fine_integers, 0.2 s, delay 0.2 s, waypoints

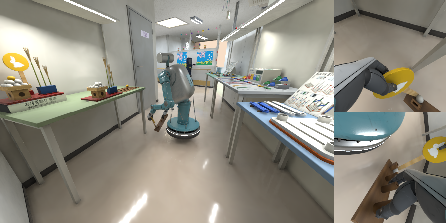R 341 -144 257, 37 -44 -82, 23 89 -38, 75, tips 15 2 125, 21 93 127, 4 90 127. L 402 171 344, 7 -64 -76, -55 -66 51, 4, tips 14 -37 124, 21 -55 125, 4 -56 125. Base. Camera -327 1507 1036, 33 -87 -37, -94 -34 -1
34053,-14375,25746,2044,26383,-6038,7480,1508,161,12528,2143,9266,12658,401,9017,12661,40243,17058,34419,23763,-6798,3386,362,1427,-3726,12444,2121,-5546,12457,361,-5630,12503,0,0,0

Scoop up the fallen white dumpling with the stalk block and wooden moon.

34001,-14351,25793,1924,26366,-5994,6049,1552,2970,12419,1924,7932,12743,546,7449,12398,40273,17061,34481,23743,-6732,3306,0,1585,-5926,11540,2041,-4449,12029,428,-4859,12148,-4415,-1740,0
